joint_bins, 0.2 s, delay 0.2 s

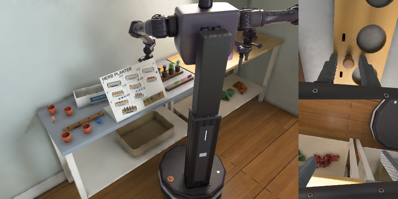R joints 68 101 -91 128 -69 -11 71, 277 -401 197, 0 0 -100, -70 72 0, 110. L joints 72 24 -115 52 -54 5 59, 555 239 27, 0 0 -100, 90 43 0, 36. Torso joints 870. Base. Camera -1107 422 985, 80 -8 -59, -13 -99 -4

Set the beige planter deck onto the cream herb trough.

128 128 128 128 128 128 128 255 128 128 128 128 128 128 128 0 128 128 128 128
